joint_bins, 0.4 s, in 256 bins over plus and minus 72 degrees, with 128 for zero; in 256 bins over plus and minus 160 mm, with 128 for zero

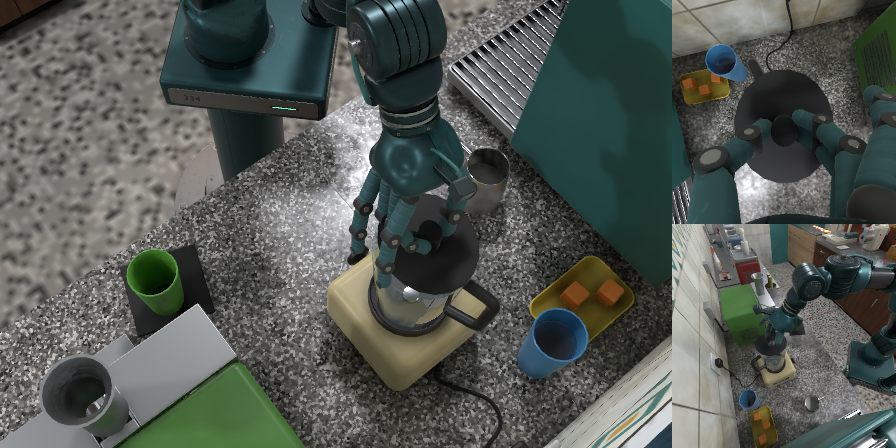R joints -34 21 69 0 60 90, 587 376 334, 40 27 -88, 55 -84 0, 19, tips 0 -21 144, 35 78 145, 12 16 146, -12 18 146, -35 78 145. Camera 965 300 1134, -42 -4 -91, -12 99 2

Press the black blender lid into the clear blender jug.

128 128 131 128 125 128 9 128 128 128 128 128 128 128 128 128 128 128 128 128 128 128
